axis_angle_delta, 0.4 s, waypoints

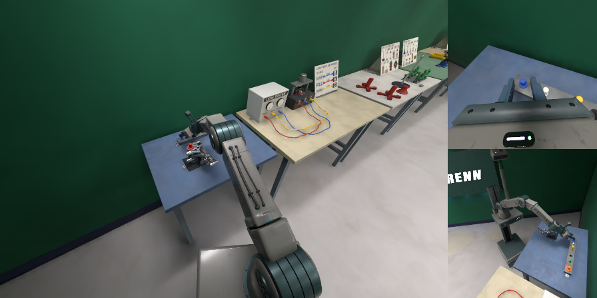R 809 337 883, 45 65 -61, 82 -57 0, 34. Camera 5 144 1526, 71 -5 -70, -7 -100 0

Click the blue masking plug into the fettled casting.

position: 1.1 1.7 -3.4
